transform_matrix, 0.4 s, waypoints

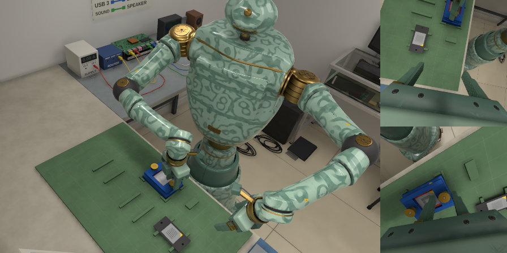R 450 -13 62, 0 0 -100, 48 88 0, 40. L 514 221 142, -12 -48 -87, -97 24 1, 93. Base. Camera 1040 259 935, -68 -28 -68, -49 86 13
right matrix: -0.876 0.482 -0.001 0.450 0.482 0.876 -0.001 -0.013 0.001 -0.001 -1.000 0.062; gripper: 0.040
left matrix: -0.202 -0.971 -0.125 0.514 -0.844 0.237 -0.481 0.221 0.497 0.008 -0.868 0.142; gripper: 0.093
base: 0.000 0.000 0.000

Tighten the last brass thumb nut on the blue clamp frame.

right matrix: -0.950 0.313 -0.002 0.436 0.313 0.950 -0.002 -0.063 0.001 -0.002 -1.000 0.110
left matrix: -0.202 -0.971 -0.125 0.514 -0.844 0.238 -0.480 0.221 0.496 0.008 -0.868 0.142
